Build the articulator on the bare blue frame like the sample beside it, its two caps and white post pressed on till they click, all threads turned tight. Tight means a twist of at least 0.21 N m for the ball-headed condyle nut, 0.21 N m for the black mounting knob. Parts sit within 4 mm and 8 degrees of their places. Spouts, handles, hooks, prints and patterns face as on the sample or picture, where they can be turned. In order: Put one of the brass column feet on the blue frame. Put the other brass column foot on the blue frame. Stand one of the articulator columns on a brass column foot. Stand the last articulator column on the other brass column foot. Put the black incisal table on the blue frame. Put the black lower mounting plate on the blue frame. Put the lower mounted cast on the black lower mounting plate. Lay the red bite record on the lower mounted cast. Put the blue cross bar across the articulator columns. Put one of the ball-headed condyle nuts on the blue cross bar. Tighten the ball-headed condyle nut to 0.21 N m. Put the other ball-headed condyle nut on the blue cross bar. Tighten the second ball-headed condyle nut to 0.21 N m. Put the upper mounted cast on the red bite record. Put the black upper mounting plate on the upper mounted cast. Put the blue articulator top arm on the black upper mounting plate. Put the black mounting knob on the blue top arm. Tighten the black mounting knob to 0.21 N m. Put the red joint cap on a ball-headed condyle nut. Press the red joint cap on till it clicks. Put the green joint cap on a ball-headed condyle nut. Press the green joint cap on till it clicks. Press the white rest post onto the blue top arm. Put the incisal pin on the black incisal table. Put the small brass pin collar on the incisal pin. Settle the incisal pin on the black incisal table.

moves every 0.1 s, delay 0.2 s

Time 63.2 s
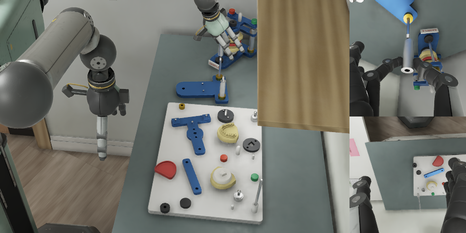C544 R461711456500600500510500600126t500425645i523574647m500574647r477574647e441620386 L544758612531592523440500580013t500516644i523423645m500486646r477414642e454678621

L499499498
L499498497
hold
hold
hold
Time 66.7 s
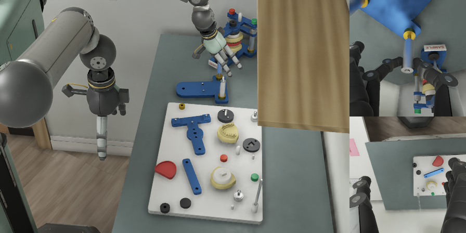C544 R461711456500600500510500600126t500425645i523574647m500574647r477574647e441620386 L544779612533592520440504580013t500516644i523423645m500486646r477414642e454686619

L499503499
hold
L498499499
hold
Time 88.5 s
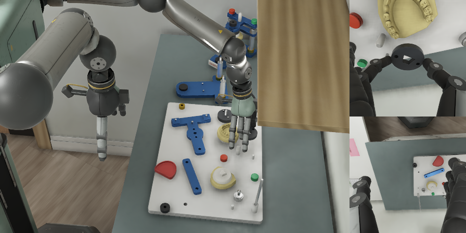C544 R461711455500600500510500600126t500425645i523574647m500574647r477574647e440620386 L560780529522597486553500585052t500535645i523415641m500466646r477414641e483677575

L476482545500528498500e483480545
L475487546500531498500e481480538
L475491545500532499500i500502501r500503501
L477494541501532499500
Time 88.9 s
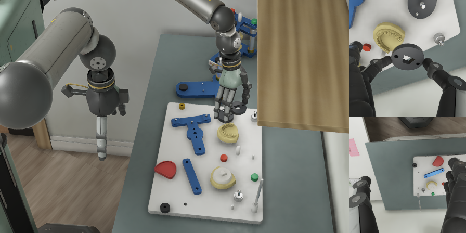C544 R461711456500600500510500600126t500425645i523574647m500574647r477574647e441620386 L550770548518596479581497559052t500535645i523421645m500466646r477420644e475667596

L479498537501533500500
L480499533501533501500e496499506
L480500532502533501500e498504504
L479502533502533502500e501506499
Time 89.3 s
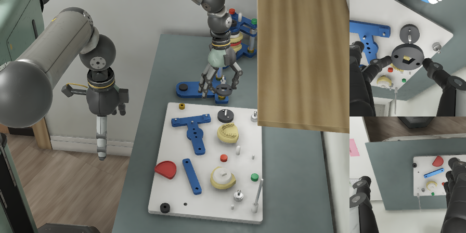C544 R461711456500600500510500600126t500425645i523574647m500574647r477574647e441620386 L541768565508596473599496514052t500535645i523423645m500466646r477422645e470663604

L480503532502533502500e504508495
L480505532502533501500e504507494
L481509531501533501500e507510492
L482514530501533502500e509516486
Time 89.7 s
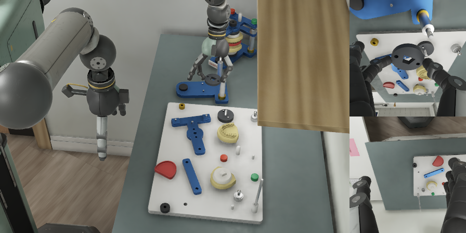C544 R461711456500600500510500600126t500425645i523574647m500574647r477574647e441620386 L532770580493597476593498464052t500535645i523423646m500466646r477422645e469666605

L486521529501533501500e511520482
L491528526501532501500e515524474
L497533519501528501500e518531464
L503532510500523500500e516537459
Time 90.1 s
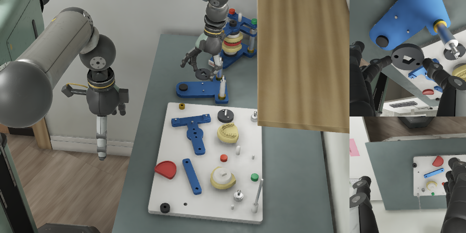C544 R461711456500600500510500600126t500425645i523574647m500574647r477574647e441620386 L526778594481597484566500425052t500535645i523423646m500466646r477422645e473673599

L504525503500516499500e512534464
L503518500501510499500e508526472
L502508500501505499500e504514483
Lt500487498m500514497
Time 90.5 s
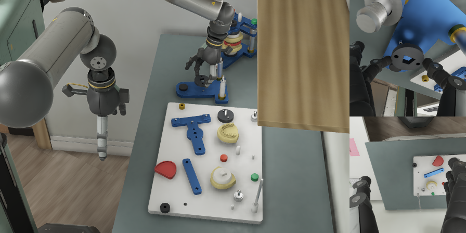C544 R461711456500600500510500600126t500425645i523574647m500574647r477574647e441620386 L527791598477597490540500408049t500534645i523423646m500467646r477422645e478686585

Lm500508499
L497499499t500496500m500501501r500501500
Lt500496500m500502501
Lt500494500m500504500
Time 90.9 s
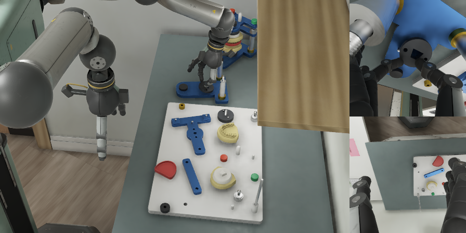C544 R461711456500600500510500600126t500425645i523574647m500574647r477574647e441620386 L528793599477597491537501407014t500519643i523423646m500487642r477422645e478687584

Li500499499m500505499r500499500
Lt500503501i500493496m500496501r500493497
Lt500520503i500484491m500478504r500482490
Lt500530502i500483490m500468504r500482489
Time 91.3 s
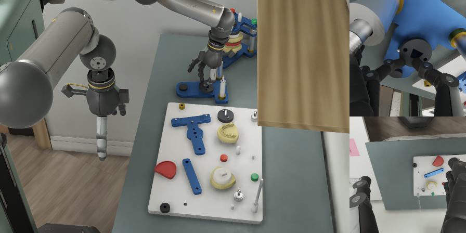C544 R461711455500600500510500600126t500425645i523574647m500574647r477574647e441620386 L528793598477597491538501407007t500515643i523422645m500490643r477422645e478687584

Lt500530501i500486491m500472502r500483489
Lt500525499i500489492r500489491
Lt500511500i500492493
Lt500503500
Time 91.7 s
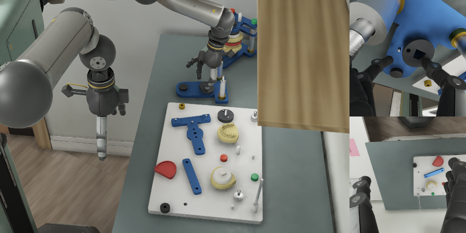C544 R461711456500600500510500600126t500425645i523574647m500574647r477574647e441620386 L528793598477597491538501407063t500541645i523404635m500460647r477401633e478687584

Lt500498500r500496496
Lr500496496
Lt500498500i500499500
hold
